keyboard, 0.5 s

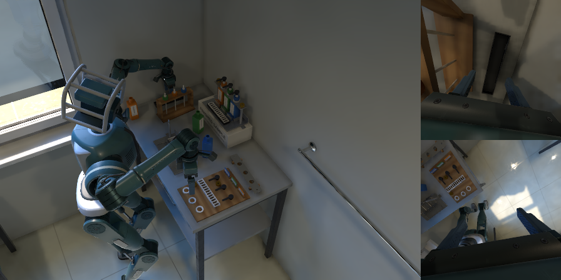R -64 1167 924, 0 100 0, 16 0 -99, 110. L -238 1556 1905, -1 100 0, -45 0 89, 66. Base. Camera 1640, 1 72 69, 100 -1 0

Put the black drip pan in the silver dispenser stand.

L> f20 w1 q1
